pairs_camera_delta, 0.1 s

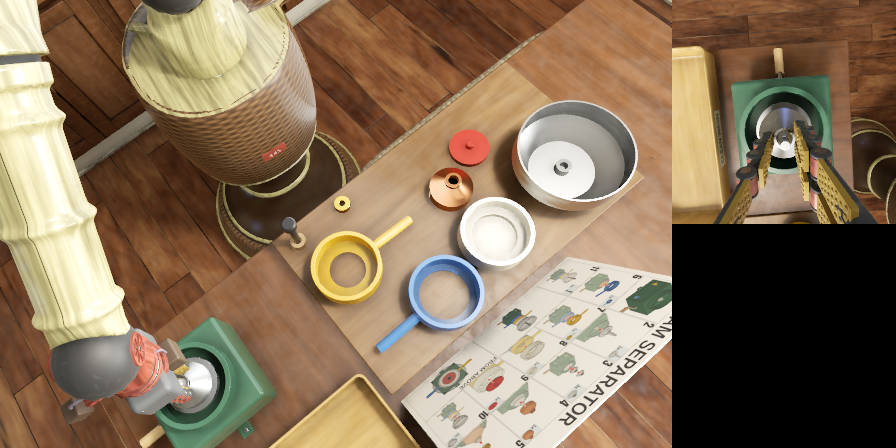R -241 243 737, -1 40 92, -59 -74 31, 25. Camera 939, -11 -34 -94

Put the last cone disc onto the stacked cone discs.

position x=+0 y=+0 z=+1 rotation rx=+0.0 ry=+0.1 rz=+0.0 grip=+15
